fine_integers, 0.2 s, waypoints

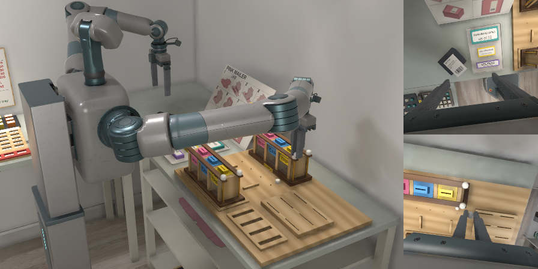R 720 -187 175, 1 0 -100, 1 -100 0, 18. L 455 445 269, 0 0 -100, 0 -100 0, 128. Base. Camera -306 -1423 1040, 41 80 -45, 89 -46 -1
71973,-18692,17482,31380,92,126,1837,45536,44510,26865,31400,11,-35,12800,0,0,0

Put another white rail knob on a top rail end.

67778,-13178,19212,31431,90,45,0,45616,44517,26827,31409,13,-9,12800,-3,-50,-2
